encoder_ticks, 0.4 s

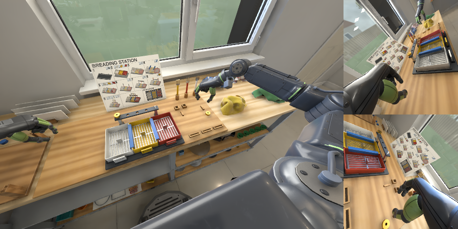R joints 71 76 -69 97 101 -58 -25, 486 -359 955, 0 1 -100, 76 65 1, 41, tips 15 18 124, 24 75 125, 7 75 125, -10 40 66, -22 39 59. L joints 109 78 -116 95 135 -47 -59, 482 336 981, 15 -20 -97, -56 79 -25, 9, tips 15 -30 125, 16 -64 125, 6 -43 74, -10 -40 66, -21 -39 60. Torso joints 402. Base. Camera 95 -27 1369, 62 -23 -75, -35 -94 0
2855,2910,1264,3150,3192,1384,1769,41,15,18,124,24,75,125,7,75,125,-10,40,66,-22,39,59,3290,2936,733,3127,3589,1511,1379,9,15,-30,125,16,-64,125,6,-43,74,-10,-40,66,-21,-39,60,402,0,0,2048

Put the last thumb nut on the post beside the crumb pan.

2777,2927,1203,3030,3311,1464,1517,42,16,18,124,24,75,125,6,75,125,-10,40,65,-21,39,59,3289,2935,733,3125,3589,1511,1379,9,15,-30,125,16,-64,125,6,-44,74,-10,-40,66,-21,-39,60,402,0,0,2048
